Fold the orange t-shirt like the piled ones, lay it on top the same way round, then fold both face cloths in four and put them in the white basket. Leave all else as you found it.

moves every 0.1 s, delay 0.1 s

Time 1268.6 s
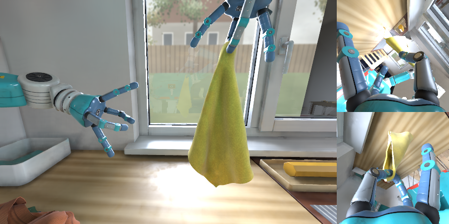C512 R533480320476597502477496403000t500492620i578500621m500505619r425500622e605447282 L474522324593538497503501600039t500526623i596500608m500474623r404500608e374498274 E500512

R499499499497518498500 Le500498501
R499498499497518498500
R499498499497517498500
R500499500496517498500
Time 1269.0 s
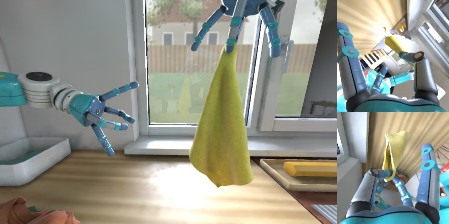C512 R532480320479598503453493412000t500492620i578500621m500505619r425500622e604444282 L474521324593538497503501600039t500526623i596500608m500474623r404500608e374497274 E500512

R500499500496517498500
R499499499497517498500
R499498499497517498500
R499498500497517499500e496494499
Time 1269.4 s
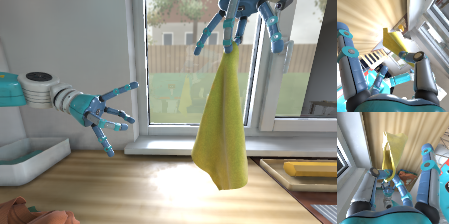C512 R532480320483599502431490428000t500492620i578500621m500505619r425500622e602443282 L474521324593538497503501600039t500526623i596500608m500474623r404500608e374497274 E500512

R500499500497518499500
R500499499497518498500
R500499499497517498500
R499498500497517499500
